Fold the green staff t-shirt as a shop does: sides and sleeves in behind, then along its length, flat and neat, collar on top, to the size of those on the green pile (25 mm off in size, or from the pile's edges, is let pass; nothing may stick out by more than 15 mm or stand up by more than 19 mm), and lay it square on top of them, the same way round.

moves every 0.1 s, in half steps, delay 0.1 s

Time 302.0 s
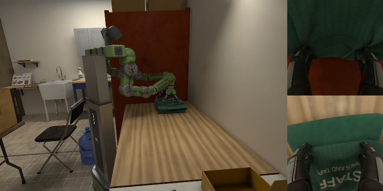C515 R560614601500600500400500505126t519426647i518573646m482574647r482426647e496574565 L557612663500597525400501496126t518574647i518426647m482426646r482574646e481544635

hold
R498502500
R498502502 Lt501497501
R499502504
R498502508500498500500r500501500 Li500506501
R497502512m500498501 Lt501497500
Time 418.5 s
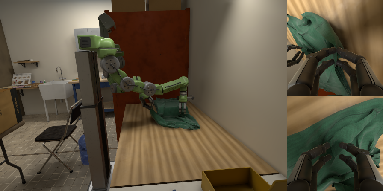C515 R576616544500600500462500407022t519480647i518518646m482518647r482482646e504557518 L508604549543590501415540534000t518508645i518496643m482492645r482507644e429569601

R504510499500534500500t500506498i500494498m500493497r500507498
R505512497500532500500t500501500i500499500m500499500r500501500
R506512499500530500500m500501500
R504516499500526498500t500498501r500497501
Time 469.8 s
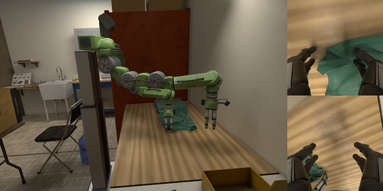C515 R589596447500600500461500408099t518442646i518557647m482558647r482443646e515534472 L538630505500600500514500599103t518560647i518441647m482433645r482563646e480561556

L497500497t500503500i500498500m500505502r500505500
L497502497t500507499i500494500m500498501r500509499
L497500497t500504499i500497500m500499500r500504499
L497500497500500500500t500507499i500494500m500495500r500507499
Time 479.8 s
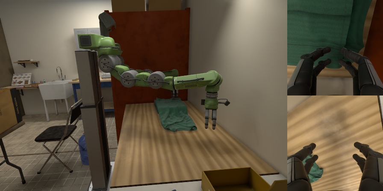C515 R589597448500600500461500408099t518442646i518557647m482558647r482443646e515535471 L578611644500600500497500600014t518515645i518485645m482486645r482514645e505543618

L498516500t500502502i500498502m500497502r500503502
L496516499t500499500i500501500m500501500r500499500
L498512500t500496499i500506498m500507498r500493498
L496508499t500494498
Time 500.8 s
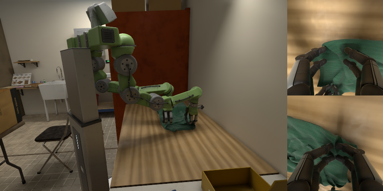C515 R580624512494597525524526406000t518490644i518506643m482508644r482492644e511568471 L537622512500600500496500600047t518532646i518469647m482469646r482531647e461557524

L496500499500500498500
hold
L498498500
hold
L498500500
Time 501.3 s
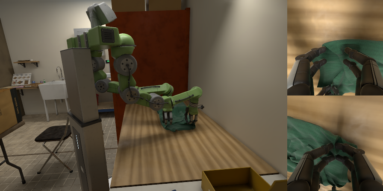C515 R580624512494597525524526406000t518490644i518506643m482508644r482492644e511568471 L537622512500600500496500600047t518532646i518469647m482469646r482531647e461557524

L498504500
L496510499
L496516501
L496518501
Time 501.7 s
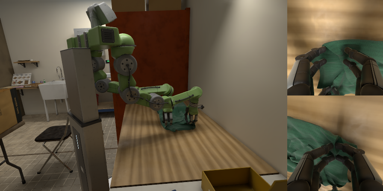C515 R580624512494597525524526406000t518490644i518506643m482508644r482492644e511568471 L537624512500600500496500600047t518532646i518469647m482469646r482531647e461558524

L496518499500500500500
L497518497
L497520497
L498516500
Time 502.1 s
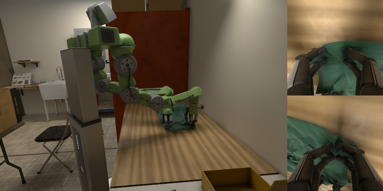C515 R580624512494597525524526406000t518490644i518506643m482508644r482492644e511568471 L537628511500600500496500600047t518532646i518469647m482469646r482531647e461559524

L496512501
L496508499
L496506499
Lr500501501
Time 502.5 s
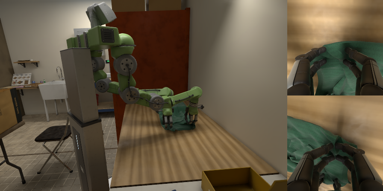C515 R580624512494597525524526406000t518490644i518506643m482508644r482492644e511568471 L537629511501600500496500600046t518532646i518469647m482469646r482530646e461559524

Lt500499501i500499500r500501501
hold
hold
Lr500502501
hold
hold
Lt500499499
hold
hold
hold
Lr500502502
hold
Lt500501500
Lr500503501
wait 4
Li500500499
Lt500499501
hold
Li500500501
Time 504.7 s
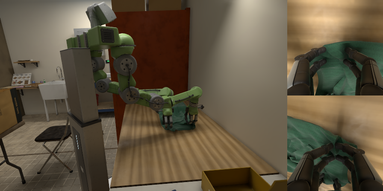C515 R580624512494597525524526406000t518490644i518506643m482508644r482492644e511568471 L537629511501600500496500600046t518531647i518469647m482469646r482531647e461559524

Li500500501
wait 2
Lt500500499
L496506501t500497499i500502500m500502500r500498500
L495506503t500493498i500508498m500507499r500492498
L495506505t500488497i500516496m500515496r500484496
Lt500482495i500525492m500524493r500475493
L495504503t500479493i500529489m500529489r500471489
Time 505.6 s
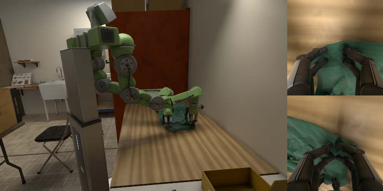C515 R580624512494597525524526406000t518490644i518506643m482508644r482492644e511568471 L537630512501600500496500600028t518523645i518478644m482478644r482522644e461560524

L495502503t500485495i500519493m500519493r500480493
L497500503t500492499i500507499m500507499r500492499
L497498503t500497501i500500502m500500502r500498502
L497500503t500499501i500500502m500499502r500500502
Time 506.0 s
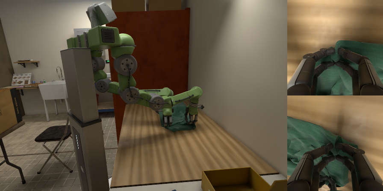C515 R580624512494597525524526406000t518490644i518506643m482508644r482492644e511568471 L537630513500600500496500600003t518511643i518492641m482492641r482508641e461560524

L497500505t500503502i500495503m500495503r500505503
Lt500506503i500492504m500492504r500509504
L497500505t500507503i500491504m500492504r500511504
Lt500502501i500498501m500498501r500504502
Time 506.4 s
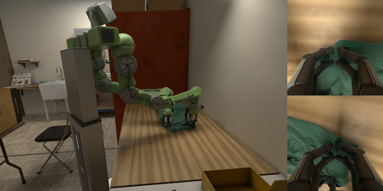C515 R580624512494597525524526406000t518490644i518506643m482508644r482492644e511568471 L537630513500600500496500600012t518514645i518486645m482486645r482511644e461560525

L495502505t500497499i500506498m500506498r500496500
L497502505t500491497i500514495m500514495r500488497
L497502505t500486494i500521491m500520491r500482492
L497502503t500481491i500527486m500526486r500475486
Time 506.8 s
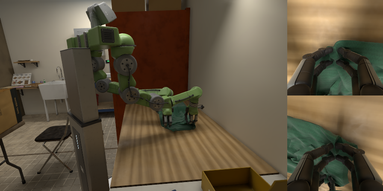C515 R580624512494597525524526406000t518490644i518506643m482508644r482492644e511568471 L537630514500600500496500600004t518511644i518491644m482491643r482507643e461560525

Lt500484492i500523488m500522488r500478488
L495500503t500482491i500525486m500522488r500478488
Lt500481490i500526485m500523487r500478487
L497502505m500524486r500477486
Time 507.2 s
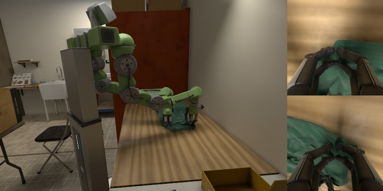C515 R580624512494597525524526406000t518490644i518506643m482508644r482492644e511568471 L537630515500600500496500600001t518510644i518493643m482494643r482503642e460560525

hold
L497502503t500481490
hold
hold
Li500527484m500525485
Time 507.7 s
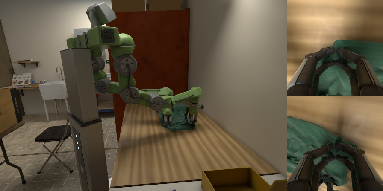C515 R580624512494597525524526406000t518490644i518506643m482508644r482492644e511568471 L537630516500600500496500600001t518510644i518493643m482494643r482504642e461560526

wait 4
R498496500 L496498501
R500494502 L495496503
R500492502500502500500 L497492503498500500500
R499488504500504500500 L498488502
R499484504500506500500 L498482502496500499500
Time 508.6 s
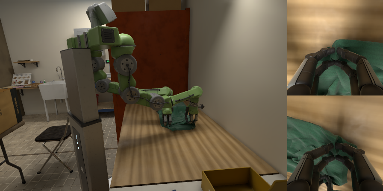C515 R581623512494597525522526406000t518490644i518506643m482508644r482492644e511568471 L537628516500600499496501600001t518510644i518493643m482494643r482504642e460560526

R501480506500506500500 L498476502496500499500t500480490
R503478507500506500500 L497476503496500499500
R503478507500506500500 L499476504496500501500
R503478507500506500500 L499476504494500501500m500526485r500476485
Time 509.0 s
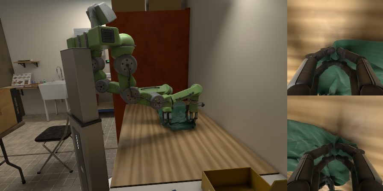C515 R582619513495597525518526405000t518490644i518506643m482508644r482492644e512567472 L537624516500600496496504600000t519509645i518493644m482494643r482504642e460558527

R502478509500506500500 L499474504494500499500
R502478509500506500500 L497476505494500499500
R500478508500504500500 L498476508496500501500t500480489i500528483r500475485
R502478511500504500500 L498478508494500501500
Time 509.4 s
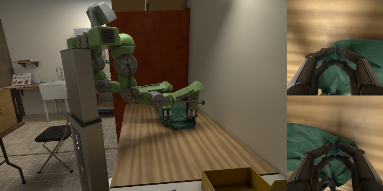C515 R583615515496597525514526404000t518490644i518506643m482508644r482492644e513565473 L538619517501600492496508600000t519509645i518493644m482494643r482504643e460556528

R502478511500506500500 L498478508494500501500
R502478511500506500500 L498478508
R502480509500504500500 L498478508496500499500
R503482507500504500500 L498482508494500499500
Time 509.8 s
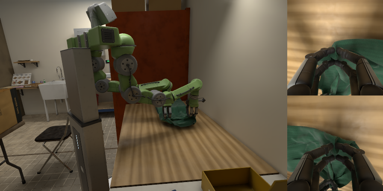C515 R584611517497597525511526404000t518490644i518506643m482508644r482492644e514563474 L538615519501599488496512599000t519509645i518493644m482494643r482504643e460555530

R501484506500504498500 L499486506
R499488506 L497490503498500502500
R499494504 L497492503
hold
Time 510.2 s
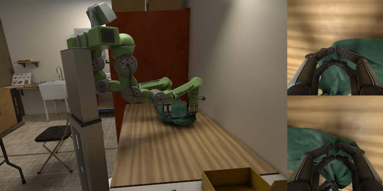C515 R584609518498597526509526404000t518490644i518506643m482508644r482492644e515563475 L538613520500599486496514599000t519509645i518493644m482494643r482504643e460554531

R498498500
hold
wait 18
R496496501500502500500 L496496499
R498492502 L498494502
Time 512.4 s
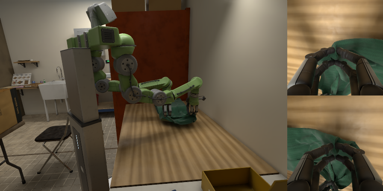C515 R585609518498597526509526404000t518490644i518506643m482508644r482492644e515562475 L538613520500599486496514599000t519509645i518493644m482494643r482504643e460553531

R497486503 L498488502498500498500
R497482505 L497484503
R498478508 L497478505498500500500
R498472510500502500500 L496476507
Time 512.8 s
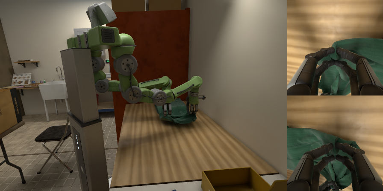C515 R584606519498597526508526404000t518490644i518506643m482508644r482492644e515561475 L538610520501599485496515599000t519509645i518493644m482494643r482504643e460553531

R499468512 L496470507
R499468512500502500500 L496470507498500502500
R499468514500502500500 L496468509
R499468516 L497470512496500499500
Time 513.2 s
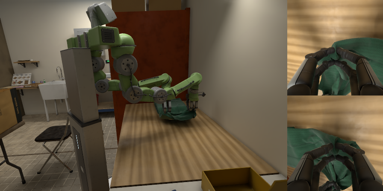C515 R585600522498597526507526404000t518490644i518506643m482508644r482492644e517558477 L538604522500599484496516599000t519509645i518493644m482494643r482504643e461549532

R498468518500502500500 L497470514
R498468518 L497470514
R498470518500502500500 L497470514498500502500e505488507
R498470520 L497472516e506492510
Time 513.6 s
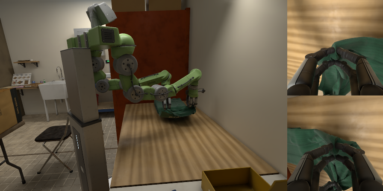C515 R585594525498597526506526404000t518490644i518506643m482508644r482492644e519555479 L538598525501598483496517598000t519509645i518493644m482494643r482504643e461547534

R497472522500502498500 L496474518498500500500e508492510
R497472522 L496472518498500500500e506486510
R497472524500502500500e505490507 L496474520e504482511
R496472526e511482517 L496474520498500500500e505490507
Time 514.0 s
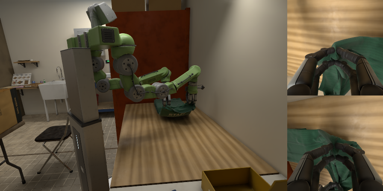C515 R586589530499597526505526404000t518490644i518506643m482508644r482492644e520552482 L538593528501598481496519598000t519509645i518493644m482494643r482504643e461544536

R496476526e508490512 L496478520e506486511
R497476524 L496478520498500500500
R498482520 L497482516
R497484514 L497486514498500500500
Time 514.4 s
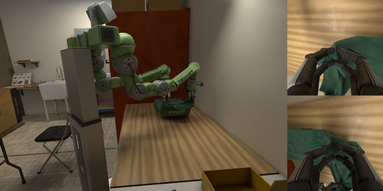C515 R585584535499597526504526403000t518490644i518506643m482508644r482492644e522549485 L538589532501598480496520598000t519509645i518493644m482494643r482504643e461542538

R496488509 L496488509
R497492505500502498500 L497492505
R497496503
hold
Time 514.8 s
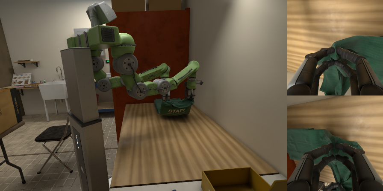C515 R586583537499597526503526403000t518490644i518506643m482508644r482492644e522548486 L538587534501598479496521598000t519509645i518493644m482494643r482504643e462541539

hold
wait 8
B501502500
B505507500
B511515500
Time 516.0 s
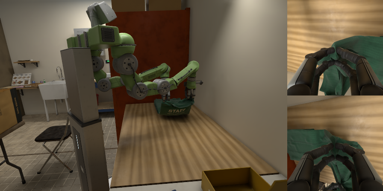C515 R586583537499597526503526403000t518490644i518506643m482508644r482492644e522548487 L538587534501598479496521598000t519509645i518493644m482494643r482504643e462541540

B518524500
B524533500
B530540500
B534546500
